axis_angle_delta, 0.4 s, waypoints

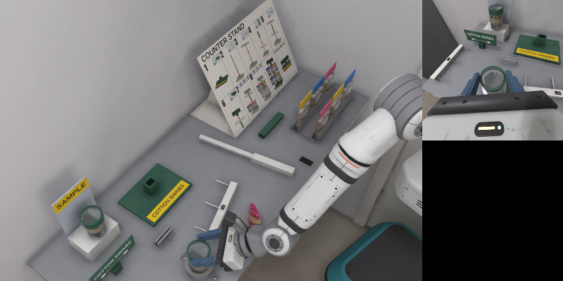R 335 705 851, 62 54 -58, 66 -75 1, 59. Camera -90 989 1827, 53 -40 -75, -61 -79 -1

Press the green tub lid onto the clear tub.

position: 0.0 0.0 -1.0; rotation: 0.27 -0.69 0.67 0.1; gripper: 5.0
